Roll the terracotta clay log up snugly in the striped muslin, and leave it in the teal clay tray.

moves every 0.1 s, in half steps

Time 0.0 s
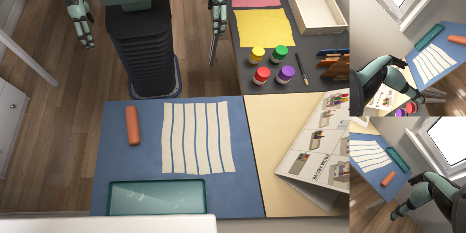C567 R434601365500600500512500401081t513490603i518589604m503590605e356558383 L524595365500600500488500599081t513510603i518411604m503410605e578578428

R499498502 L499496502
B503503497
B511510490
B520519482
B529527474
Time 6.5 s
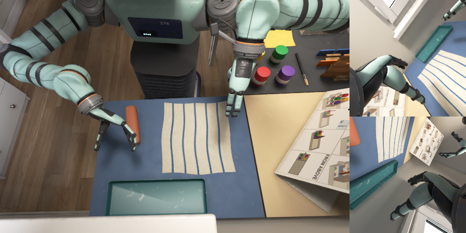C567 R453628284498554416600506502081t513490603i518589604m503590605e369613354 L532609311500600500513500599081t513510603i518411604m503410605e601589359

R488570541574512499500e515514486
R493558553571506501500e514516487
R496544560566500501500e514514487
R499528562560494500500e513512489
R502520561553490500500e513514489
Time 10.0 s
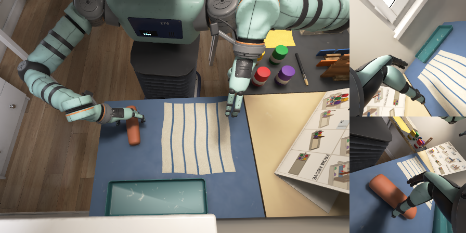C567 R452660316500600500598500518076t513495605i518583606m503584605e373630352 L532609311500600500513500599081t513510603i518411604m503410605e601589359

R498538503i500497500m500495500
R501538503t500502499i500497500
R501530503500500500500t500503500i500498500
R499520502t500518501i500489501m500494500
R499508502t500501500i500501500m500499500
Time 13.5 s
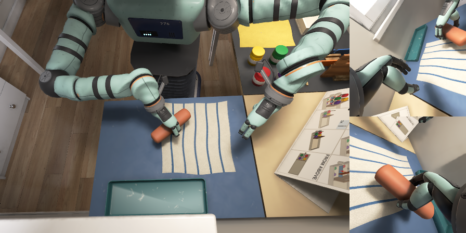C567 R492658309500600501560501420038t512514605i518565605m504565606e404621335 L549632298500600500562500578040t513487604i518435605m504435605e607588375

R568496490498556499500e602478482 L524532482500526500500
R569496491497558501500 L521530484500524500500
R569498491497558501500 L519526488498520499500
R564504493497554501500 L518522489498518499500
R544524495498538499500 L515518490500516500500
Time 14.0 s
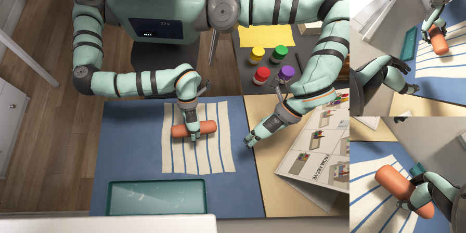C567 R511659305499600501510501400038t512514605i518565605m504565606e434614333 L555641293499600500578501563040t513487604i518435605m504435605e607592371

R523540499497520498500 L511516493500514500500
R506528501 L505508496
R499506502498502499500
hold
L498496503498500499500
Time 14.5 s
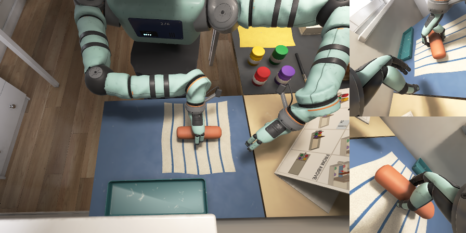C567 R515666305500600500500500400038t512514605i518565605m504565606e439617334 L557644291499600500582501558040t513487604i518435605m504435605e607594370

L498496503
R497496501
R498508499t506542482i499472491
R499520497
R498520499
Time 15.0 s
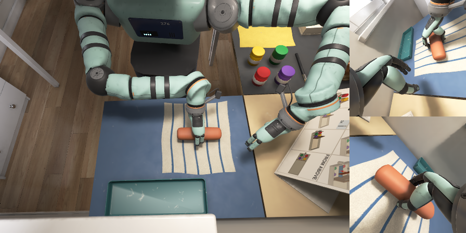C567 R515669304500600500501500400038t513514605i518565605m504565606e439619334 L557644291499600500582501558040t513487604i518435605m504435605e607594370

R497512501500500500500
R498504503
hold
hold
R497496501t503533489i499478494m499487496 L494500499500504500500
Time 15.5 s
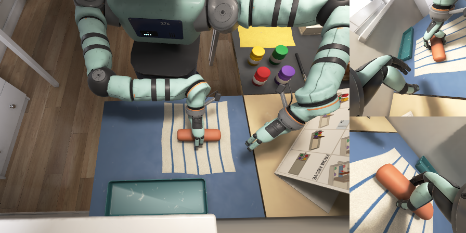C567 R515671304500600500501500400038t514514605i518565605m504565606e440621335 L557644291499600500582501558040t513487604i518435605m504435605e607594370

Rt501512498i500492499m500495499 L490504494500508500500
R498492503t500499500i500501500m500501500 L488508493500510500500
R498484503t500499500 L486508492500512500500
R499464502t500499500i500502500m500502500 L484510491500512500500
R497442501500498500500t500499500i500502500m500502500 L483512490498512499500
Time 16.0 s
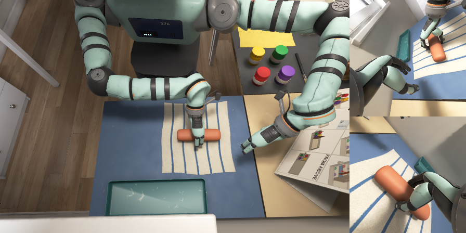C567 R515668304500600500501500400046t514509605i518568605m504567606e439619334 L554647288499600500587501550040t513487604i518435605m504435605e606598364

R492426498500492500500t500497499i500505500m500505499 L483512490498516499500
R489428491500482500500t499494500i500507500m500507500 L482514487500518500500
R480456479500464500500t499496500i500504500m500504500 L478516485500518500500
R471486470500452500500t499499500i500501500 L477516484500518500500
R468500468500446500500i500499500 L477516484500518500500
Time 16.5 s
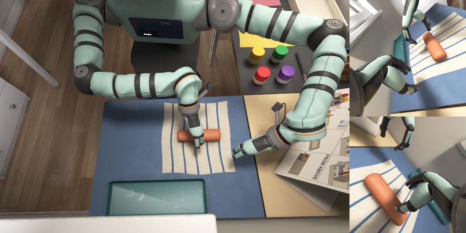C567 R511655299500600500526500403055t513505605i518573605m504573606e430615332 L549652284499600500594501534040t513487604i518435605m504435605e603605355

R469502466500444500500 L478516485498518499500
R469502466498446499500t500501500 L480516486498518499500
R468500468498446499500 L480514486500518500500
R468500468500444500500 L478514485499518502500
R468502468501444498500 L477516484497518501500
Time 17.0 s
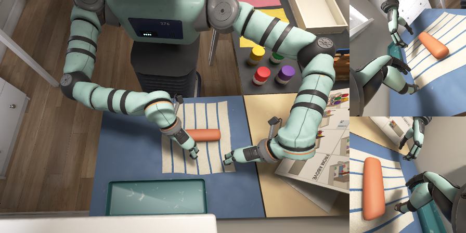C567 R502656289500600500572500430054t513506604i518572605m504573606e417623333 L543657279498600501599501517040t513487604i518435605m504435605e598613347

R469502466499446497500 L478516485498518499500
R469502466498446499500 L482514487500516500500
R469502469497446501500 L484516491500512500500
R469502469497444501500 L486516492498510499500
R469508469500446500500 L490516497498508499500
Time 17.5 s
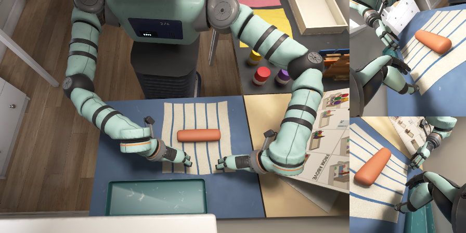C567 R494658279501600500597499476053t513506604i518572605m504573606e419626333 L539663275499600500600501503040t513487604i518435605m504435605e592618340

R473516471500450500500 L494516499
R482534483497468501500 L497516501500502500500
R492546498497488501500 L499512502
R495532504 L498504503
L498498503
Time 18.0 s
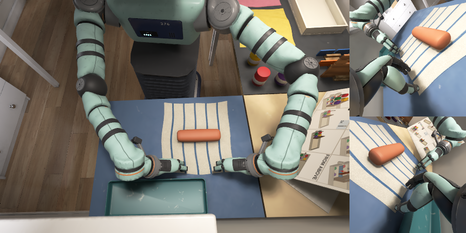C567 R490667275501600500600499501053t513506604i518572605m504573606e428628334 L538667275499600501600501500040t513487604i518435605m504435605e590620339

hold
hold
hold
hold
L496494502
hold
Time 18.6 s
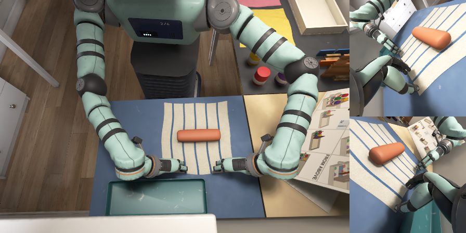C567 R490667275501600500600499500053t513506604i518572605m504573606e428628334 L538667275499600501600501501040t513487604i518435605m504435605e590620339

R495494504 L498494503
hold
hold
hold
R500504504t500505500i500495500m499495500 L498502503498500499500
R499510506 L500510504
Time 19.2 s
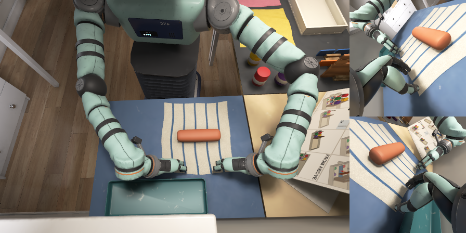C567 R490667275501600500600499500053t513506604i518572605m504573606e428628334 L538667275499600500600501501040t513487604i518435605m504435605e591620339

R499514506t500505500m500495500 L501514503
R500516504t500504500i500498500m500498499 L499516502
R498514503t501517497i499489498m500494498 L498514503
R497510505t500502500i500498500m500498500 L498510503
R499504506t501515497i500489498m500493499
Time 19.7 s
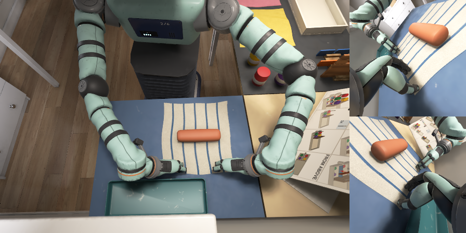C567 R490672275501600500600499500033t513518604i517563605m503565604e428630334 L538672275499600500600501500040t513487604i518435605m504435605e591623339

Rt499493501i500504501m500501501
Rt500491501
R496502502t499487502i500507501m500503501
Rt499489501i500506500m500503500
R499502502t500503501i500496500m500496500 L497500501t500495500i500505500m500504500
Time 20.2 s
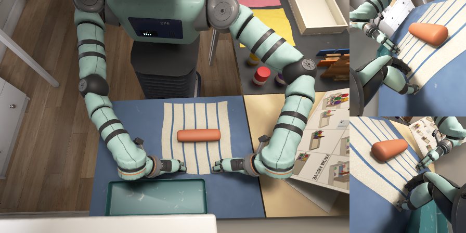C567 R490672275501600500600499500039t512514604i517566605m503565605e429630334 L538672275499600500600501501040t512487604i518435605m504435605e590623339

R501502503t500505500i500495500 L495498501
R502500504 L492498502m500504500
R505500503t500506500i500495500m500495500 L490498501t500495500i500504500m500504500
R507500504t500505500i500495500m500495500 L490498501i500504500m500504500
R507498504t500505500i500495500m500495500 L492496502t500496500i500504500m500504500
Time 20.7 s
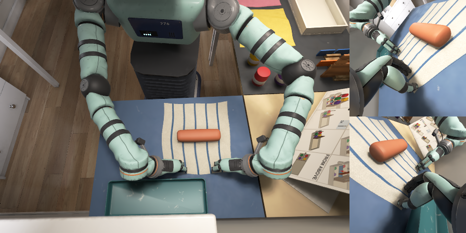C567 R492672275501600500600499500028t512518605i517558605m503558605e430629334 L536672275499600500600501500029t512482605i518441605m504440605e590623339

R505498503t501505500i500495500m500495500 L492496502t500496500i500504500m500504500
R504498505t501506500i500495500m500495500 L492496502t500495500i500504500m500504500
R506498506i500495500m500495500 L492496502t500495500i500504500m500504500
R506498506t500505500i500495500m500495500 L492496502t500495500i500504500m500504500e492496493
R507498504t500506500i500494500m500495500 L492496502t500495500i500504500m500504500
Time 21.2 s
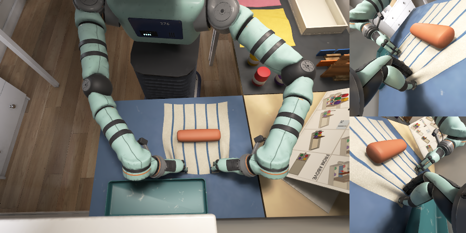C567 R494672275501600500600499500014t513524605i517551605m503551605e432629335 L534672275499600500600501500017t513476605i518447605m504446605e589622338

R505498503t500506500i500494500m500495500 L492496502t500495500i500504500m500504500
R504498505t500506500i500494500m500495500 L492496502t500495500i500505500m500504500
R506498506t500506500i500494500m500495500 L490496501t500495500i500505500m500504500
Rt500506500i500494499m500495500 Lt500495500i500505500m500504500
R500496504t500506500i500494499m500495500 L496496502t500495500i500505500m500504500
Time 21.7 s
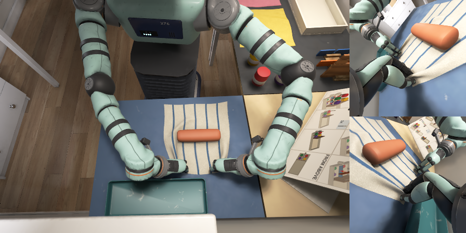C567 R496672275501600500600499500000t513532605i518544606m503544606e434628335 L532672275499600500600501501004t513469605i518454605m504452605e589622337

R498492508t500507499i500494498m500494499 L497490505t500495500i500505500m500504500
R498484512i500496499m500498499 L499482511t500495500i500505499m500504500
R498470520t501514496i499492497m501496498 L499470518t500493499i500506498m500505500
R496456528t502520493i498488495m501494497 L500456525t500492499i500506498m500506500
R497460526t502522492i498486494 L498458524t500496498i500502499m500506499
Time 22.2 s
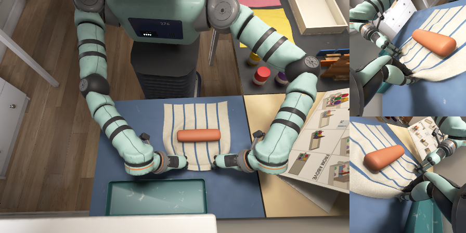C567 R496666278501600499600499500000t512533606i517543606m504542606e429628334 L532666278499600500600501501000t512468606i518457606m504456607e591619340

R497480514t502521491m500493496 L498478512t501492498i499503499m500503498
R497494505 Lt502485495i498508497m500505497
Lt502478493i498512496m500506496
Lt503477492i498513495m501508496
hold
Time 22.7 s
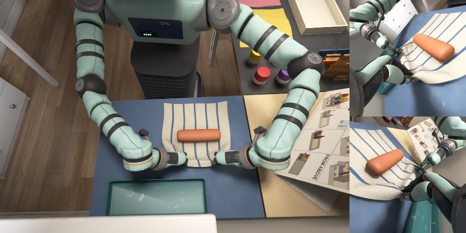C567 R496664279501600500600499500000t512534605i518543606m502541605e427628334 L532664279499600500600501500000t511466606i517456606m503458606e592618340

R499488511 L500488509
R500470525 L500470525t505478492i502514495
R499454543 L499452543
R497450558e458490497 L499448559
R495456569 L498456568
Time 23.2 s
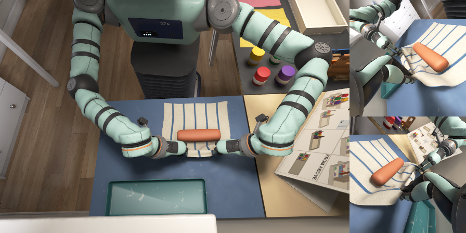C567 R496657286501600499600499500000t512534605i518543606m502541605e419627334 L532657286499600499600501501000t510466606i514456606m504458606e597612346

R498472577 L498472577
R497490581503498499500 L499490582
R497508581 L500508581
R499524575 L499524575
R498534564 L498536564
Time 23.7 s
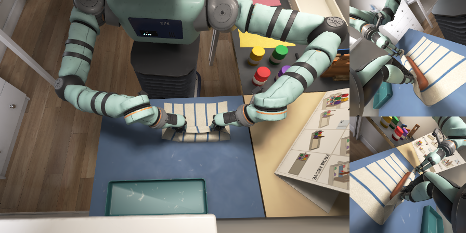C567 R496655308501600499600499501000t512534605i518543606m502541605e408630336 L532655308499600499600501501000t510466606i514456606m504458606e605604360

R497540549 L499542550
R499540534 L499542534
R499534522 L500534521
R498518512 L500516512
L500504504
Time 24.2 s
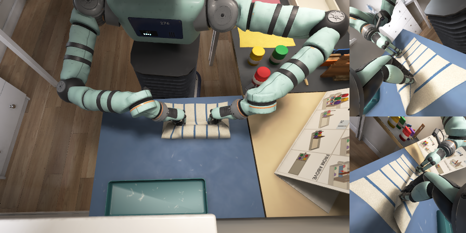C567 R495665317501600500600499501000t512534605i518543606m502540605e405637338 L532664317499600500600501500000t510466606i514456606m504458606e607604363

hold
hold
hold
R495498501t502520492 L506498501m500506497
R488496500t502511496i499494498m501502500 L512496500t504488496i503506498m499499499
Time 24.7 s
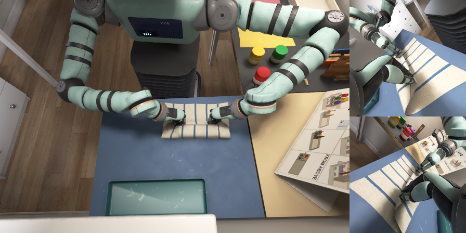C567 R495665317501600500600499501000t512534605i518543606m502540605e405637338 L532665317499600500600501500000t510466606i514456606m504457606e607604364

R484492500t501493500i500510501m500515501 L514494499t503506499i502492500m499487500
R481488505t501481500i499516500m500522501 L516488504t503519499i502480499m500482499
R486476524t501477499i499522499m501518499 L515476522t503524499i501479499m500484499
R492468546t500483499i500519498m501514499 L512470544t501519499i501483499m500486499
R495490566t500492499i500510498 L512490564t500509500i501493500m500493500
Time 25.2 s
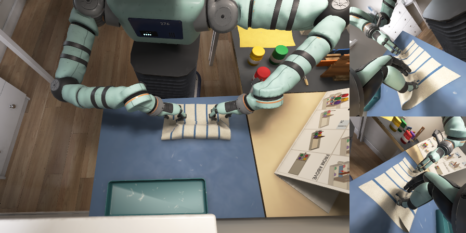C567 R492662320501600500600499501030t513517605i517559606m503561605e400635339 L536661320499600500600501501031t513482605i517438605m503440605e608596370

R495518578m500503500 L514516572t500502500i500499500
R494530570 L512528564
R494528554 L508528551
R497516530 L504516530
hold
